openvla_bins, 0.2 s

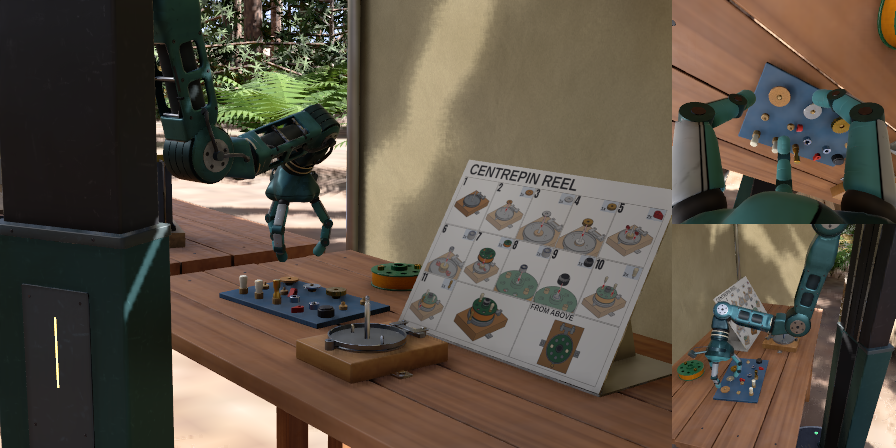R -80 46 1916, -1 98 18, 63 15 -76, 76, tips 0 -46 152, 40 23 153, -40 23 153. Base. Camera 477, 1 -98 -18

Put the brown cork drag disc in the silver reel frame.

128 129 128 128 128 128 127 128 130 126 126 127 125 130 127 125 128 128 128
